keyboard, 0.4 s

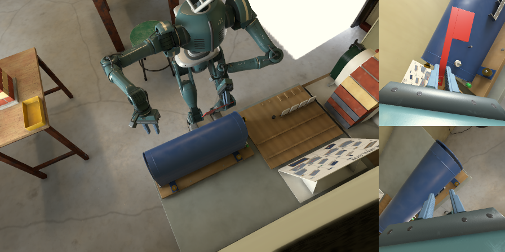R -255 956 503, 12 96 -26, -98 15 14, 36. L 112 1077 723, 8 19 -98, -36 92 15, 15. Base. Camera 2023, -8 87 48, 100 9 0

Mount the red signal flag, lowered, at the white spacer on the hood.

L> a45 f47 s14 k7 e3 l12 x6
